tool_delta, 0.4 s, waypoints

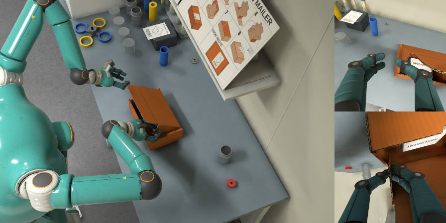R 27 1546 874, 75 57 33, -30 -15 94, 0, tips 0 -7 145, 12 7 146, -12 8 146. L -119 1484 1079, 66 63 40, 56 -7 -83, 21, tips 0 20 145, 12 -19 146, -12 -18 147. Base. Camera 1662, 3 85 53, 100 -4 0

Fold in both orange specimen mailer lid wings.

R505499503500494500500t500514493i500490495m500488494 L559493477499458508501t500499500i500500500m500500499 B501500500
